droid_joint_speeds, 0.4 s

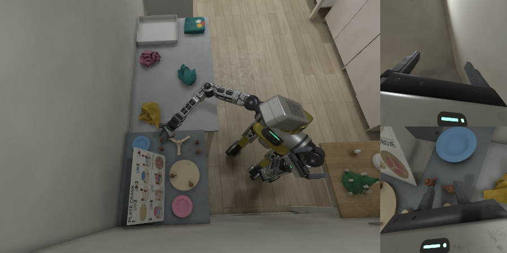R joints 56 70 -62 79 -114 44 22, 577 -506 940, 66 -10 -74, -15 -99 0, 46. L joints 36 -14 -23 138 34 26 129, 222 179 1440, -19 31 93, 19 94 -28, 110. Torso joints 430. Base. Camera 691 -27 2233, -23 -30 -93, -75 66 -3

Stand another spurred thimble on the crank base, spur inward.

[-0.03, 0.02, -0.01, -0.05, 0.03, -0.03, -0.03, 0.58, 0.00, 0.00, 0.00, 0.00, 0.00, 0.00, 0.00, 0.00, 0.000, 0.000, 0.000, 0.000]
